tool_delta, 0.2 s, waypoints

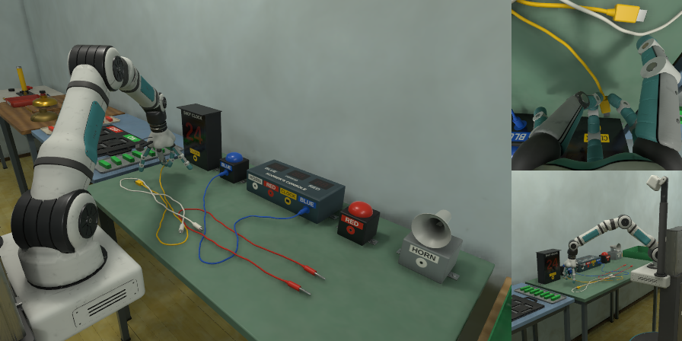R -340 522 1212, 5 99 14, -1 -14 99, 11, tips 0 4 142, 89 -28 145, 16 20 146, -10 3 146, -98 -32 141. Base. Camera 582, 1 41 91, 100 -2 0

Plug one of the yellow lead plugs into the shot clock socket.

R498515504497497522489t500510493i501500500m490489493r515491490l499500500 B500500500
